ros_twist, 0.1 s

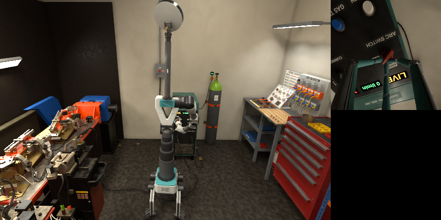R 782 -122 736, 100 2 0, -2 60 80, 4, tips 0 -16 197, 7 3 196, 0 2 198. Base. Camera -1671 -93 1830, 93 6 -36, 7 -100 0

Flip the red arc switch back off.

twist: {linear: {x: -0.001, y: 0.020, z: 0.007}, angular: {x: -1.33, y: -0.04, z: 0.00}}
gripper: {position: 0.030}
thumb: {thumb_x: 0.000, thumb_y: 0.000, thumb_z: 0.000}
index: {index_x: 0.000, index_y: 0.000, index_z: 0.000}
middle: {middle_x: 0.000, middle_y: 0.000, middle_z: 0.000}
cmd_vel: {linear: {x: 0.000, y: 0.000}, angular: {z: 0.00}}
